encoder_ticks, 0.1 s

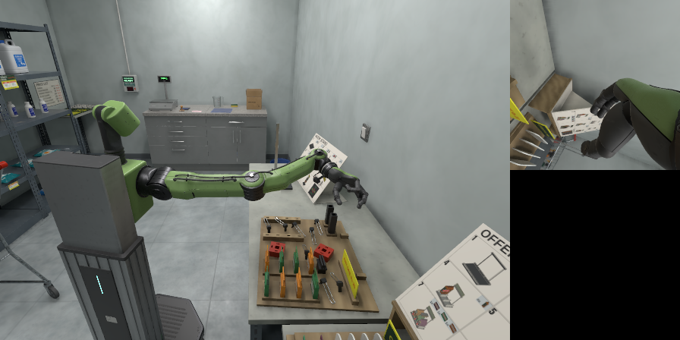R joints 20 91 42 -94 -1, 71 -849 1120, -94 -2 -34, 1 -100 1, 49, tips 15 15 124, 23 79 126, 6 79 126, -10 40 66. Torso joints 579. Base. Camera -722 -669 1579, 89 17 -42, 19 -98 1
2274,3084,2523,981,2040,49,15,15,124,23,79,126,6,79,126,-10,40,66,579,0,0,2048

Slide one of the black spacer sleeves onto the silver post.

2275,3083,2524,982,2040,50,15,14,125,23,79,126,6,79,126,-10,40,66,579,32,1,2071
